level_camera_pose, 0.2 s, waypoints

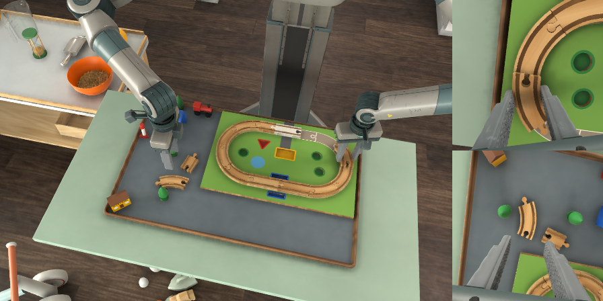R -168 1035 655, 0 100 0, 16 0 99, 52. L 391 1157 731, -1 100 1, -100 -1 -8, 40. Base. Camera 1203, 0 84 55, 100 1 0
R458759414500600500516500599052 L598789433499600501400499492040 B500500500

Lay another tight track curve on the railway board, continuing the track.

L598790433500600501400500492030
